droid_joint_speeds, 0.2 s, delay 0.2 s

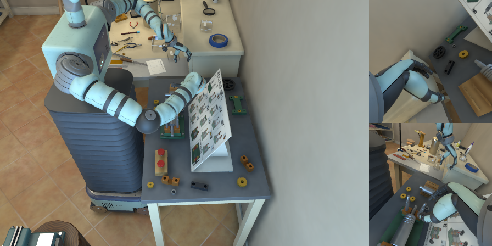R joints 62 33 -63 86 126 -82 -2, 392 -3 190, -40 -5 -91, 4 100 -8, 22, tips 13 15 104, 13 63 105, 6 37 62. L joints 23 76 -42 130 53 -81 98, 396 312 170, 0 0 -100, -98 -17 0, 55, tips 13 -5 105, 18 -73 106, 3 -72 105. Torso joints 339. Base. Camera 469 -977 1113, -3 66 -75, 100 5 0

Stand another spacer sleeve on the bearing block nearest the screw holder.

[-0.55, 0.87, 0.14, 0.86, -1.53, 0.66, 1.47, 0.72, 0.000, 0.000, 0.000, 0.000, 0.000, 0.000, 0.000, 0.000, 0.000, -0.01, 0.01, 0.00, -0.03, -0.01, 0.04, -0.03, 0.32, 0.000, 0.000, 0.000, 0.000, 0.000, 0.000, 0.000, 0.000, 0.000, 0.001, 0.000, 0.000, 0.00]
